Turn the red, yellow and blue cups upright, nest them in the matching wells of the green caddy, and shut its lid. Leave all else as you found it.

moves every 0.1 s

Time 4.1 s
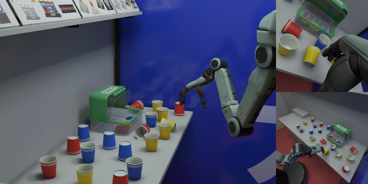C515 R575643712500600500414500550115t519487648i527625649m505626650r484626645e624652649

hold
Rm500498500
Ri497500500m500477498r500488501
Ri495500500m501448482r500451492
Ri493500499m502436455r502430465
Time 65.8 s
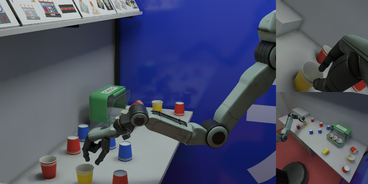C515 R455659571474597503405474517009t519536649i521576650m508552590r487548579e577639592

hold
R500500500500500500500
hold
R500502501t500503500
R500510501t500506500i500497501
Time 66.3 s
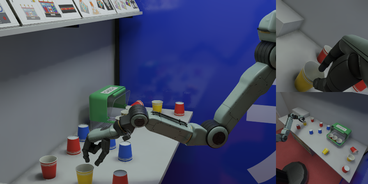C515 R455660571474596503405474517008t519537649i521576650m508552590r487548579e578639592

R500517501t500506500
R501518501t500506499i500496500
R501515501t500506500i501494500
R500510501t500505500i501494500
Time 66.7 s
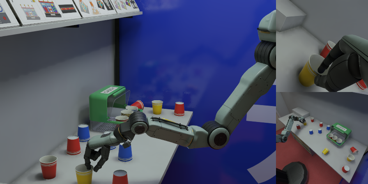C515 R455667571474597503405474517000t519545649i521570651m508552590r487548579e579640592

R500504500t500504500i501494500
R500501500t500505500i501493500
Rt500502499i500497499
Rt501506498i501493498m500500498r500501499
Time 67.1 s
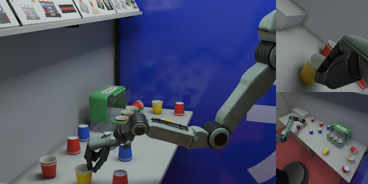C515 R455668571474596503405474517000t519548649i522565651m508552590r487548579e580641592

Rt501510496i502491496m500499496r500500496
Ri502490497
R500499500m500500496r500500496
R501492502500502500500i501491497m500500496r500500497
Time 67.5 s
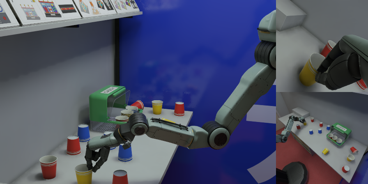C515 R455667571474597503405474518000t520550648i523564650m508552585r487548575e580641592

R502484506499504501500m500500496r500500497
R505479516499506502500m500500496r500501497
R509479530499509502500t501509497m500500496r500501497
R513479544498511503500
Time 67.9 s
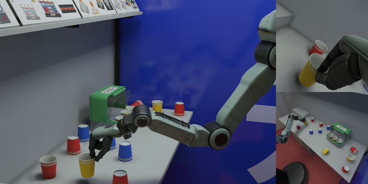C515 R457659578472596504408472527000t520550648i522564650m508552580r487549571e581642594

R515480555498512503500m500501497r500501497
R517482560499512503500
R517484562499512503500
R517486562499512503500m500501498r499502499
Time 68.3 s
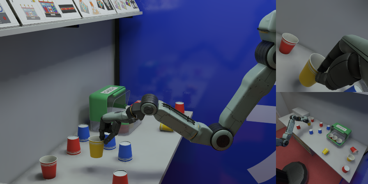C515 R465650607467594507417467545000t520550648i522564650m508553577r487550568e586646602

R518486563499511503500
R518488564500511503500
R518489564500511503500
R518490563500511502500
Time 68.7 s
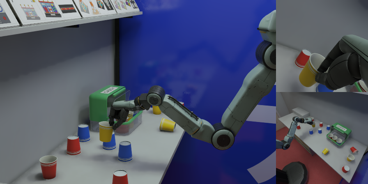C515 R473645635464592511427464558000t520550648i522564650m508554576r486552568e591649610

R517491563500510502500
R517492563500510503500
R518493563500511504500
R518494563500511503500
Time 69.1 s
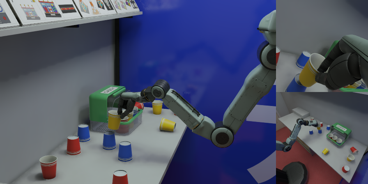C515 R481641662461591516439462569000t520550648i522564650m508554576r486552568e594650619

R517494563500510503500
R516494564501511504500
R516496563501511504500
R516498563501511503500
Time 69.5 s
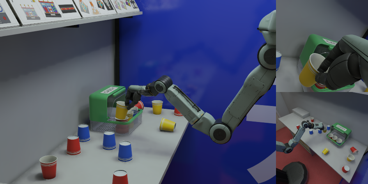C515 R489639691460589522452459578000t520550648i522564650m508554576r486552568e595650627

R516500563500511503500
R514501561501512504500
R512502558501512504500
R508504549501511504500
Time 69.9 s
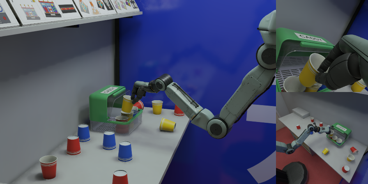C515 R495640717459587529468457584000t520550648i522564650m508554576r486552568e595647636

R504505540502510504500
R499505528502508503500
R495505517501505502500
R495503507501503501500
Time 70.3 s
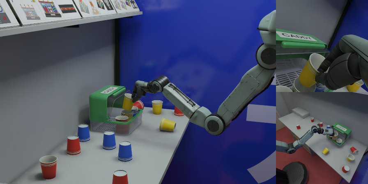C515 R495642729459585534478455587000t520550648i522564650m508554576r486552568e593645640

hold
hold
hold
R501504496503501501500
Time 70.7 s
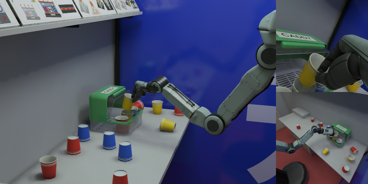C515 R494642729459584535479454586000t520550648i522564650m508554576r486552568e593645640

R502509494504502502500
R500516495502501500500
R497520500499500495500
R491519504496500487500
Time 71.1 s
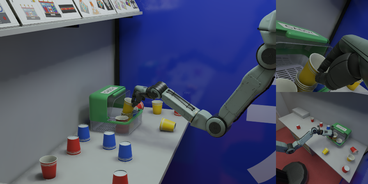C515 R494650727464586537478454586000t520550648i522564650m508554576r486552568e594646638

R486514505494500482500
R486513504493500482500
R489516503494500484500
R494515502497500491500
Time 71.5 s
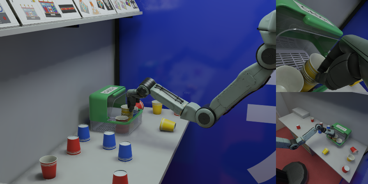C515 R490656729485594529469467589000t520550648i522564650m508554576r486552568e582637644

R499513500499500497500
R501508500
hold
hold
hold
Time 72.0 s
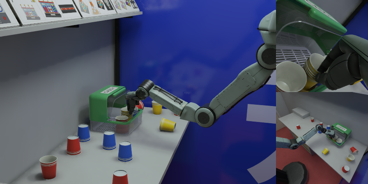C515 R490660729487595528468469590000t520550648i522564650m508554576r486552568e582636644

R500500500t501505499i501495499
R500501500t501500500i500499500
Rt500499500i500501500
R500500500
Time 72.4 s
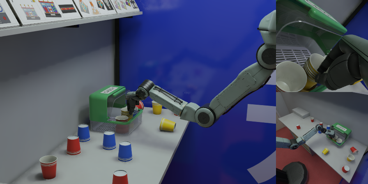C515 R490660729487595528468469590000t519548648i522565651m508554576r486552568e582636644

Rt500499500
R500499501t500499500i500501500
R499498502t500495500i499505499m500500501r500500501
R499495502t500489500i499510499m500500502r500498505
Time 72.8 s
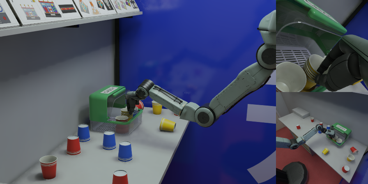C515 R489659730487595528468469590000t519545648i522568650m508554576r486552568e581636644

R500487500t500489500m500499509r500499506
R501479499t500493500i499506500m500499506r500499506
R501481499499497496500m500497506r501499506
R502487500498493492500m500498505r501498505
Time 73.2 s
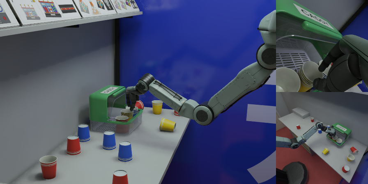C515 R490652729489595528466470589008t519536648i521576650m508552583r486550575e580634645

R506492501497489486500r501498504
R510494501496485481500r500499502
R513497501496482477500m500501502
R516499502495480476500
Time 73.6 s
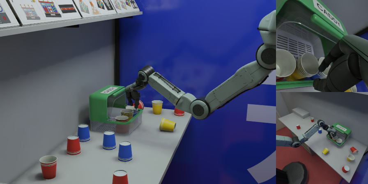C515 R496650730513597522438491578008t519536648i521576650m508551588r487548579e577629650

R517502501495480475500m499501501
R518505501495480474500m499501501
R519507500495480474500m500501501
R519509499495480475500m500501501
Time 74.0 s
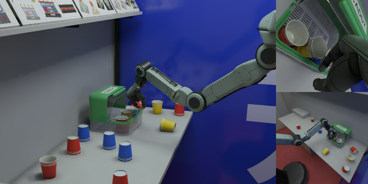C515 R505652730543587524420524555009t519536648i521576650m508552589r487548579e573622656

R518512498495480475500
R518514498495480475500
R518516497495480475500
R519519496495480475500
